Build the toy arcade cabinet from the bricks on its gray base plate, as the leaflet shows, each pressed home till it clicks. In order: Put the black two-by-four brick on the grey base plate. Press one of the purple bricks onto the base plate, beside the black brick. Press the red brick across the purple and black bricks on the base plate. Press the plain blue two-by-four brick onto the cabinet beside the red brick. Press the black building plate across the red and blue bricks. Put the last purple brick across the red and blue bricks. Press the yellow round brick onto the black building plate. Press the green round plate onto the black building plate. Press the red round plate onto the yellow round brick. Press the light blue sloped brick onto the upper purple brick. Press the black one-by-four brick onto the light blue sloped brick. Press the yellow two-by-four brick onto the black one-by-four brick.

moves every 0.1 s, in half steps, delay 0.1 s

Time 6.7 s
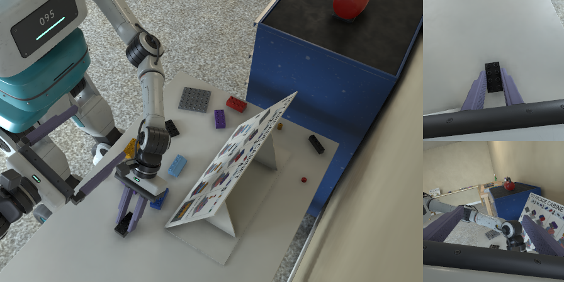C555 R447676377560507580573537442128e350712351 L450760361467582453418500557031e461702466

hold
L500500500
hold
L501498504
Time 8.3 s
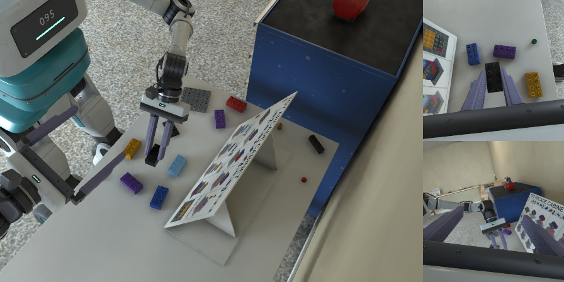C555 R447676377560507580573537442128e350712351 L468750412478582447408501540031e482709518

L536500600501490501500
L536502600501490501500
L535502599500490500500
L535502599500490500500
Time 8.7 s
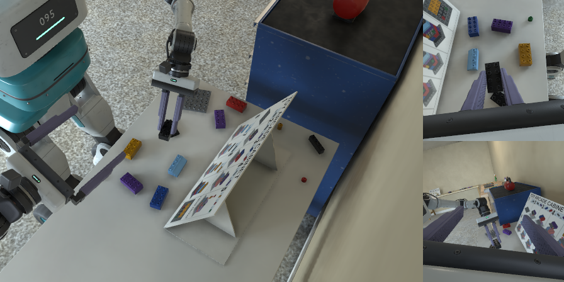C555 R447676377560507580573537442128e350712351 L476750434482582446405500532031e480706542

L536504600500490500500
L538506599501490501500
L536508597501490501500
L535512596500490500500
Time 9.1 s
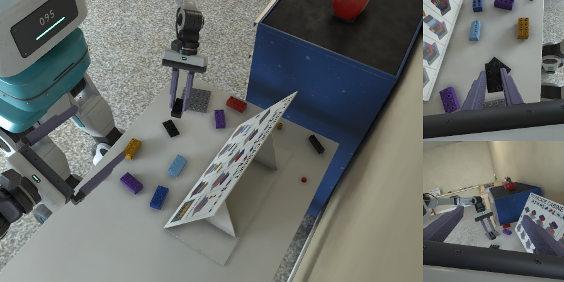C555 R447676377560507580573537442128e350712351 L484751457486582444403500524031e473698564

L530518587500492500500
L526524572500494500500
L516524540500496500500
L505520512
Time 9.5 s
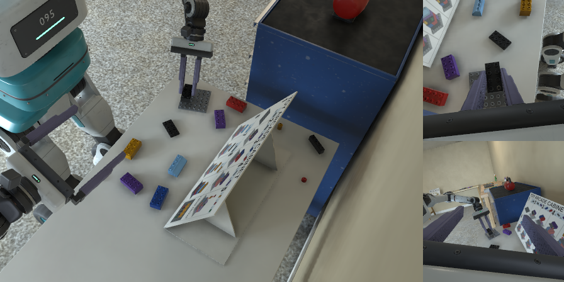C555 R447676377560507580573537442128e350712351 L490755474489582443402500519031e465686578

L500516500
L500514500
L500510500
L500508500
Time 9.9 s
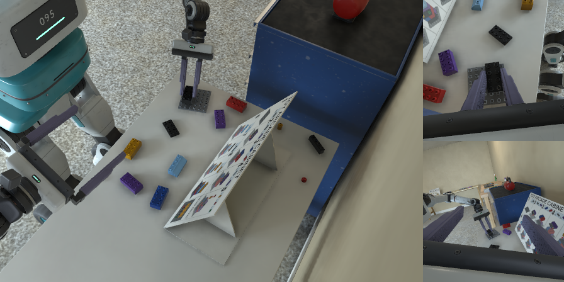C555 R447676377560507580573537442128e350712351 L490758475489582443402500519031e464686578

hold
L500504500
hold
hold
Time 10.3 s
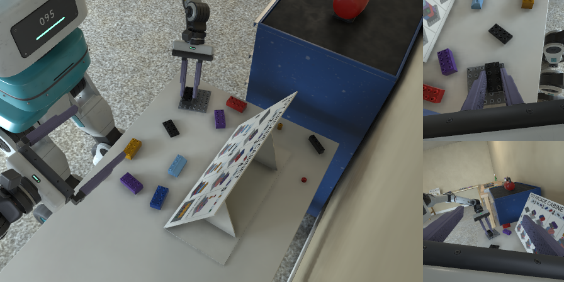C555 R447676377560507580573537442128e350712351 L490759475489582443402500519031e465687578

hold
L504480507
L508466514
L507484513
L503508503500502500500
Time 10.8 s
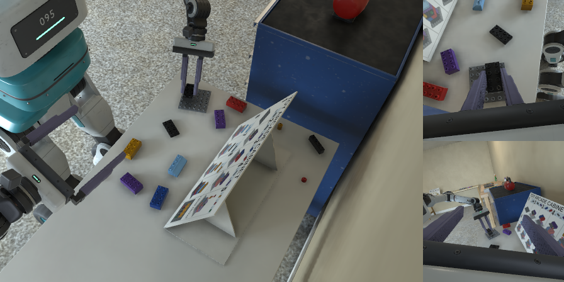C555 R447676377560507580573537442128e350712351 L491756476489582444402500519031e464684579

L500516500
L500512500
L500508500
L500508500
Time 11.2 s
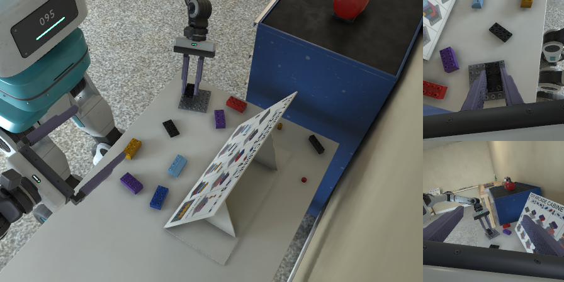C555 R447676377560507580573537442128e350712351 L491758477489582444402500519031e464685579

hold
L500504500
hold
hold
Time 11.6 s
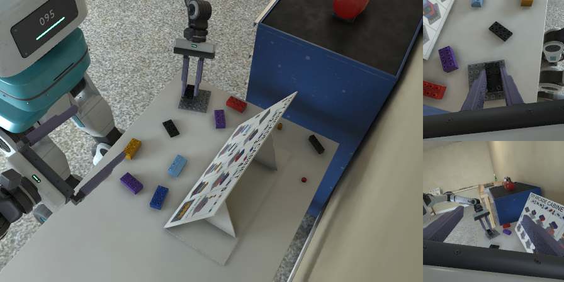C555 R447676377560507580573537442128e350712351 L491759477489582444402500519031e464686579

hold
L501504501
L503506500499498501500
L501508499
L500508500
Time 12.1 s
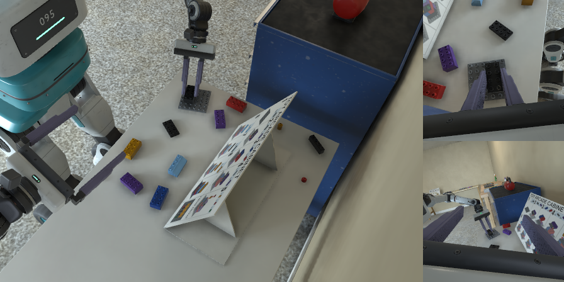C555 R447676377560507580573537442128e350712351 L492760477489582444402500519031e464686579

L500508500
L500510500
L500514500
L499516501
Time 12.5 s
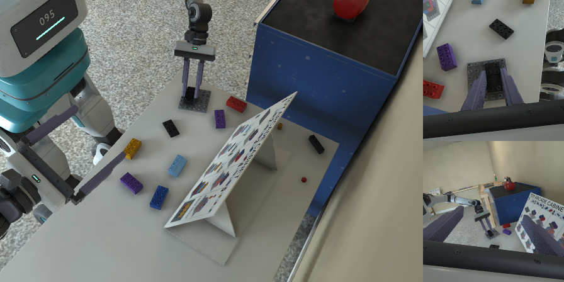C555 R447676377560507580573537442128e350712351 L492762477489581443402500519031e464687579

L499520501
L499524501
hold
hold
